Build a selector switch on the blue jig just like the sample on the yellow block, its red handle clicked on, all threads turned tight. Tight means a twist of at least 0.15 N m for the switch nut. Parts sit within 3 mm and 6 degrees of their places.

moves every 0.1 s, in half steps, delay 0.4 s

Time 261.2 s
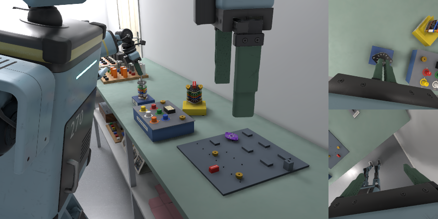C522 R518533333501600500499500400110e450484297 L461599611530595513540500409006e393562549

L500512500
L500512500
L500510500
L500510500
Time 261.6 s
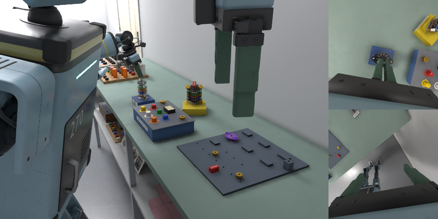C522 R518533333501600500499500400110e450484297 L461602611530595513540500409006e393563549

L500512500
L500512500
L500510500
L500510500
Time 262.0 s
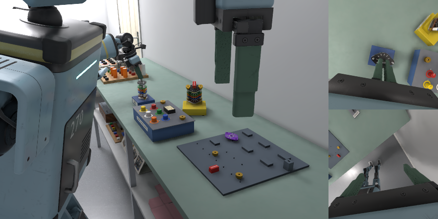C522 R518533333501600500499500400110e450484297 L461604611529595513540500409006e392563549

L500508500
L500504500e502506500
L500504500e502506500
Le502506500
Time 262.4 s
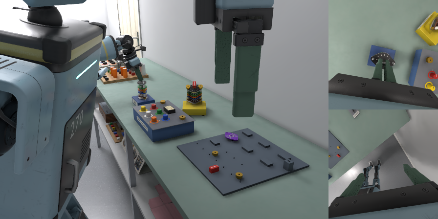C522 R518533333501600500499500400110e450484297 L461607611530595513540500409006e392564549

hold
hold
L500500500
hold
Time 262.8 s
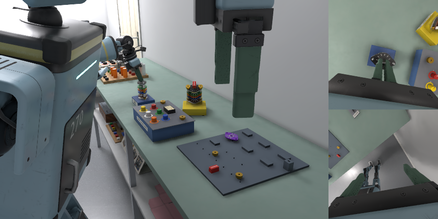C522 R518532333501600501499501400110e450484297 L461607611530595513540500409006e392565549

hold
hold
L500500500500500500511
hold
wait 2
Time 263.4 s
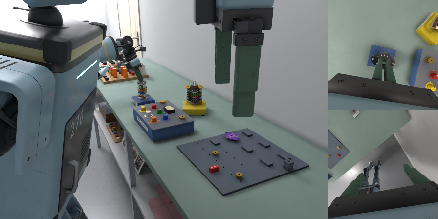C522 R518533333501600500499500400110e450485297 L461607611530595513540500409006e392565549

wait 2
L500486500
L502470498500500500515
L511462482500496502500
L521464460498492502500
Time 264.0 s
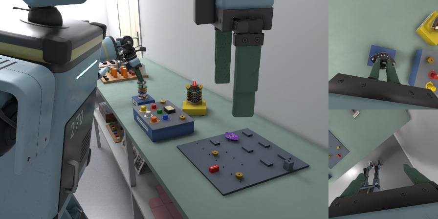C522 R518533333501600500499500400110e450485297 L461607611530595513540500409017e392565549

L535482435496488503500e495504497
L544500417494484503500e497510496
L548508408494484503500e498502498
L550508406494484503500e502500502
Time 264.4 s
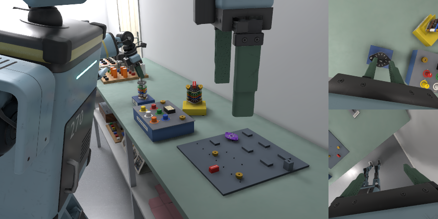C522 R518533333501600500499500400110e450485297 L463600607528595514543500410032e392562549

L550508406494484503500e516500507
L550508406494484503500e520496511
L550510406494482503500e529492515
L550506406494482503500e534488518
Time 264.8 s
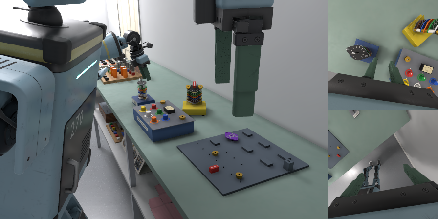C522 R518533333501600500499500400110e450484297 L474601587524596514554498416032e392563548

L550508406494482503500e547484522
L550510406494482503500e555482523
L550506406494484503500e564476525
L548508406494484503500e573472521
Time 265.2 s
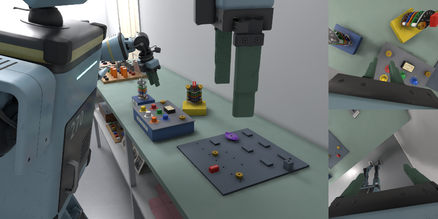C522 R518532333501600500499500400110e450484297 L485602566521597514565497424032e398562552

L550506406494482501500e582466518
L550510406494482503500
L550506408494482503500
L550508406494482503500
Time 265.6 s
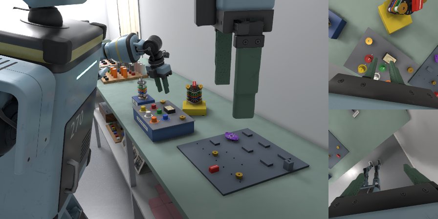C522 R518532333501600500499500400110e450484297 L495604545517598513574496433032e412556556

L550508406494484503500
L550508404494484503500
L550508406494482503500e616458469
L550506406494482503500e613462459
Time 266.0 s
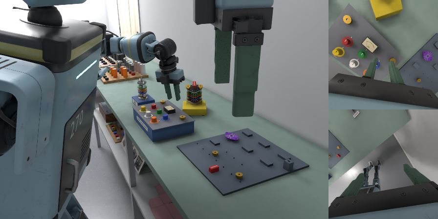C522 R518533333501600500499500400110e450484297 L506606524513599511582496444032e435546558

L550506406496482501500e605468452
L550506404494484501500e601476443
L548508406494484503500e594484438
L550508406494484503500e589490431
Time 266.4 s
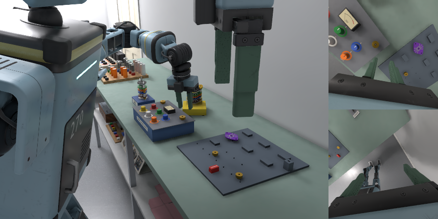C522 R518533333501600500499500400110e450485297 L517608502508599509589497455032e460537551

L550506404494482503500
L550508404494482503500
L550508406494484503500
L550506406496484501500
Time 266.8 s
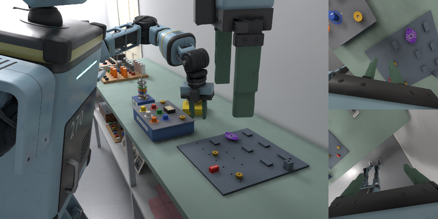C522 R518532333501600500499500400110e450484297 L528609481506600507594497467032e482533537

L550506406496484501500e556504415
L548510406494484503500
L547524410494484503500
L542542419496486501500
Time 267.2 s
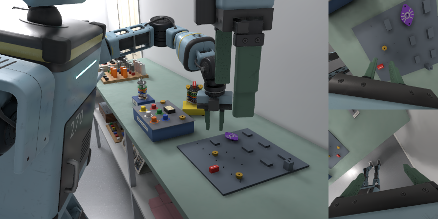C522 R518533333501600500499500400110e450484297 L539611460502600504598499480032e497535519

L530562444496490501500
L519574468498494500500
L508564488
L502542500500500498500
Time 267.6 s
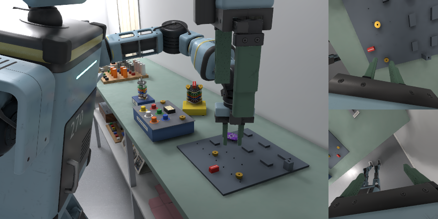C522 R518533333501600500499500400110e450484297 L549617440499600501600501492032e507540499

L500520502
hold
L500500500
hold
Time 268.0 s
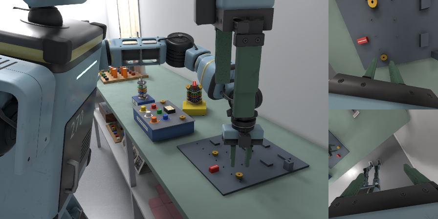C522 R518533333501600500499500400110e450485297 L551630435499600500600501495032e509548493

L500502500
L502516500
L502530500500498498500
L502534500
L500530502
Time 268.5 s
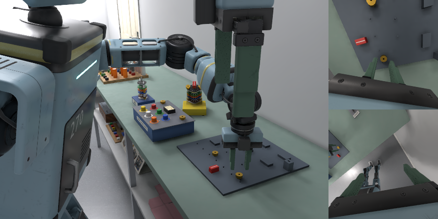C522 R518533333501600500499500400110e450485297 L551631435500600500600500495032e509548493

L500518500
hold
hold
L500500500500500500481
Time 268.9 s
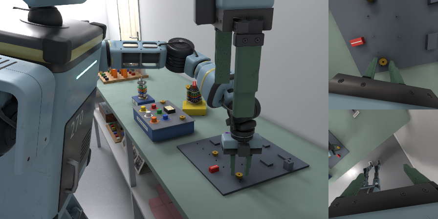C522 R518533333501600500499500400110e450485297 L552637435500600500600500496032e509552492

hold
hold
hold
L500498500
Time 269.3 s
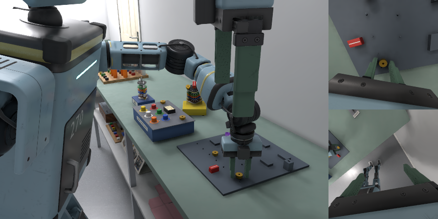C522 R518533333501600500499500400110e450485297 L552638435500600500600500496029e509553492

L500490500
L500478500
L500466500
L500460500
L500466500
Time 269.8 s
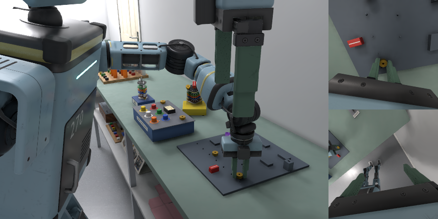C522 R518533333501600500499500400110e450485297 L552638435500600500600500496020e509552492

L498476500
L500486500
hold
hold
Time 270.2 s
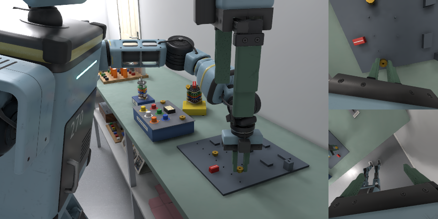C522 R518533333501600500499500400110e450485297 L552630435501600500600499496020e509548493

hold
L500484500
L498464502e499474504
L495440507500502500500e495458515
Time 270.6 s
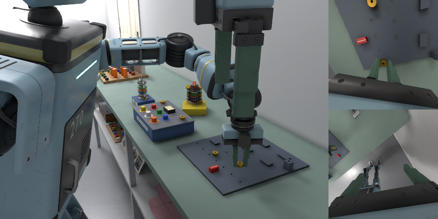C522 R518533333501600500499500400110e450485297 L552628435500600500600500496020e509547494

L489426518
L477430543500506502500
L465444565500508502500
L456466581500510500500
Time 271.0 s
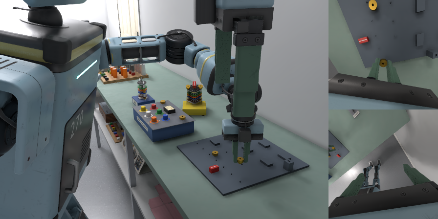C522 R518533333501600500499501400110e450484297 L551620436501600500600499495020e508542495

L451484590500512500500
L450492592500512502500
L449494591500512502500
L449494591500512500500e435494579
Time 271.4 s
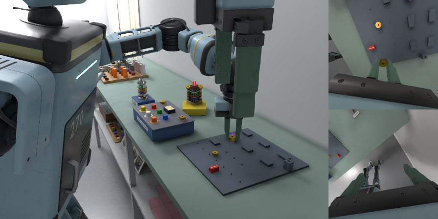C522 R518533333501600501499501400110e450485297 L544608449501600500599499489020e502534511

L452494592500512500500
L452494592500512502500
L449494591502512502500
L449494591502510500500
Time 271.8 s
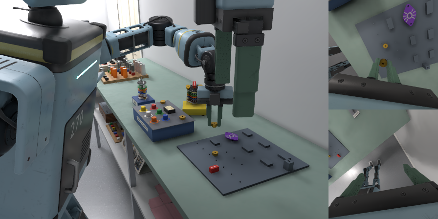C522 R518533333501600501499501400110e450485297 L533606469501600500598499480020e489533530

L449494591500510500500
L450494592500512500500
L452494592500512500500
L451494590500512502500
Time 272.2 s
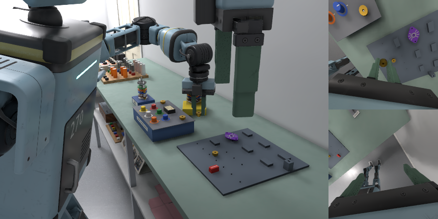C522 R518533333501600501499501400110e450485297 L522605490501600500596499472020e471536546

L451494590502512502500
L451494590502512500500
L449494591500510500500
L449492591500510500500
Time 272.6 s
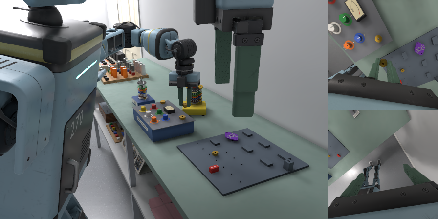C522 R518533333501600501499501400110e450485297 L511604510500600499593499463020e449541556

L452494592502512500500e420534496
L451494590502512500500e428536493
L451494590500512502500e433532492
L452492592500512500500e443524490
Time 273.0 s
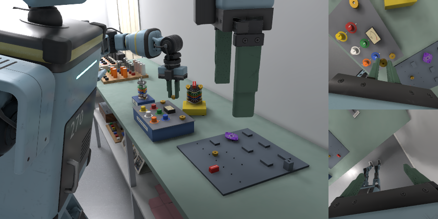C522 R518533333501600501499501400110e450485297 L500602531501600499589499455020e428548559

L450494592500512500500e449522489
L449494591502512500500e457518487
L451496590502512502500e468514490
L451496590500512502500e470502491
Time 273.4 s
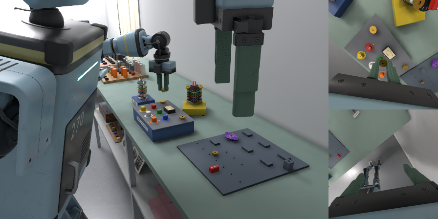C522 R518532333501600501499501400110e450485297 L489601551501600499585499447020e413555557

L451492590500512500500e475486494
L451492590502512500500e479484496
L452494592502512500500e487494496
L452494592502512500500e496496499
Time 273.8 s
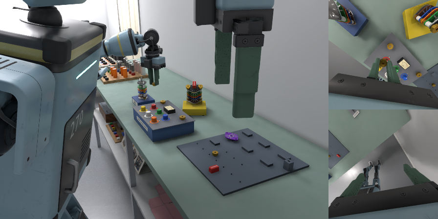C522 R518533333500600500499500400110e450485297 L478600572500600499580500440020e405558555

L451494590502512500500e502494502
L451494590502512500500e511496504
L455494587502512500500
L459504579500510500500
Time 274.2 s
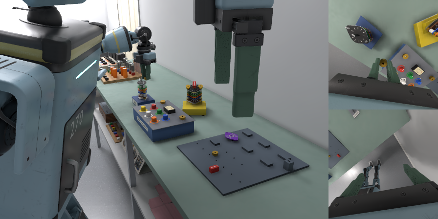C522 R518533333501600500499501400110e450485297 L467598592500600499574499433020e402556554

L467514565502508500500
L482524538
L496528513502502502500
L502518502
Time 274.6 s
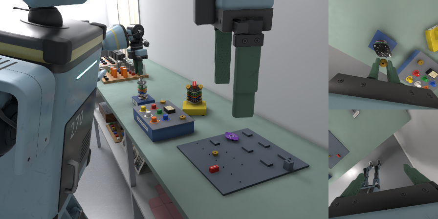C522 R518533333501600501499501400110e450485297 L457597611501600499568499427020e406553555

L502506500
hold
hold
L502500500500494500500
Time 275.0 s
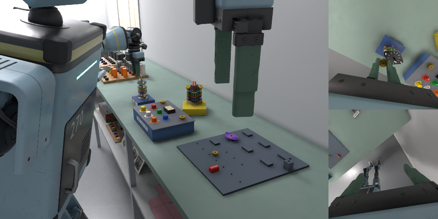C522 R518533333501600501499501400110e450485297 L455602616500600500566500425020e407553556

L506502501500482500500
L511504504500474500500e513504504
L511504504500472500500e515506505
L509502504500472500500
L507502505500472500500
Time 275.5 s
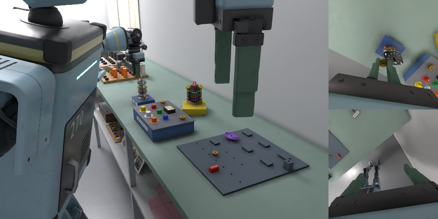C522 R518533333501600500499500400110e450485297 L455603616500600500569500428020e408553556

L509502504500474500500
L509504504500476500500
L507506503500482500500
L502508502
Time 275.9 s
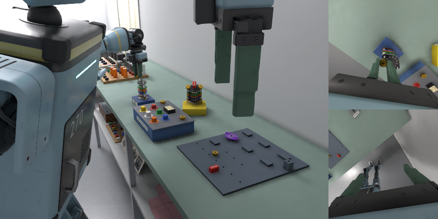C522 R518533333501600500499500400110e450484297 L457603617500600500583500444020e410553557

L500510500
L500510500500500498500
L500510500
L500510500
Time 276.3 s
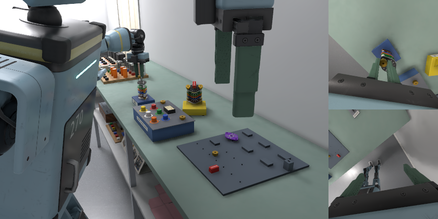C522 R518533333501600500499500400110e450484297 L459605618500600500591500458020e412553557

L502508500
L500500500
hold
hold
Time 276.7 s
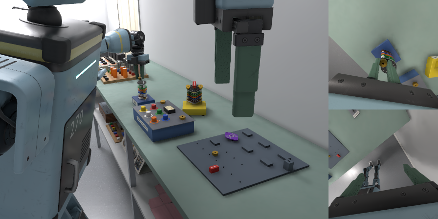C522 R518533333501600500499500400110e450484297 L458607618501600500591500458020e412553557

hold
hold
hold
L502500500
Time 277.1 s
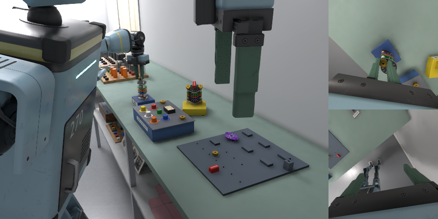C522 R518533333501600500499500400110e450484297 L458607618501600500591500458020e412553557

L502502500500506500500
L502502500500544500500
L502502500500584500500
L502502500500602500500e500498498
L502502500502604500500
L502502500502606500500e498502498
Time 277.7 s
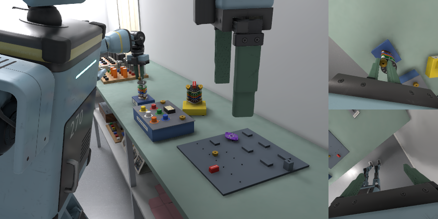C522 R518533333501600501499501400110e450484297 L458607618500600500588500452020e412552557

L502502500502606500500
L502502498500606500500
L502502498500606498500e498502498
L502502498500606498500
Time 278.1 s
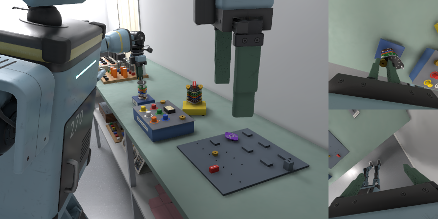C522 R518533333501600500499500400110e450484297 L458607618500600500531500405020e412552557

L502502498502604500500
L502502498502604500500e498502500
L502502498500606500500
L502502498500606498500
